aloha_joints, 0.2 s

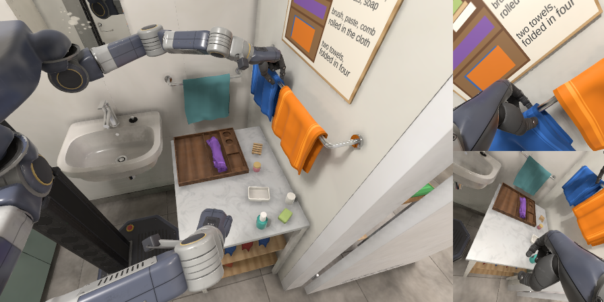R joints 79 90 -98 92 124 -64 -67, 432 -309 272, 0 0 -100, 34 94 0, 19, tips 15 23 125, 15 71 126, 6 44 74, -10 40 66, -21 39 59. L joints 20 96 -81 63 41 -56 56, 753 98 470, 47 1 -88, -88 -1 -47, 8, tips 15 -30 125, 16 -62 126, 6 -44 65, -10 -41 58, -22 -41 52. Torso joints 699. Base. Camera 429 -530 850, 15 66 -74, 97 -23 -1
[0.347, 1.671, -1.414, 1.103, 0.719, -0.980, 0.974, 0.09, 0.015, -0.030, 0.125, 0.016, -0.062, 0.126, 0.006, -0.044, 0.065, -0.010, -0.041, 0.058, -0.022, -0.041, 0.052, 1.374, 1.569, -1.710, 1.605, 2.162, -1.112, -1.173, 0.20, 0.015, 0.023, 0.125, 0.015, 0.071, 0.126, 0.006, 0.044, 0.074, -0.010, 0.040, 0.066, -0.021, 0.039, 0.059, 0.699, 0.000, 0.000, 0.000]

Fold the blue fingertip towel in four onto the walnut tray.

[0.349, 1.673, -1.413, 1.107, 0.720, -0.983, 0.974, 0.00, 0.016, -0.043, 0.122, 0.017, -0.050, 0.123, 0.006, -0.045, 0.064, -0.010, -0.042, 0.058, -0.021, -0.041, 0.052, 1.373, 1.569, -1.710, 1.605, 2.162, -1.112, -1.173, 0.21, 0.015, 0.023, 0.124, 0.015, 0.071, 0.126, 0.006, 0.044, 0.074, -0.010, 0.040, 0.066, -0.022, 0.039, 0.059, 0.699, 0.000, 0.000, 0.000]
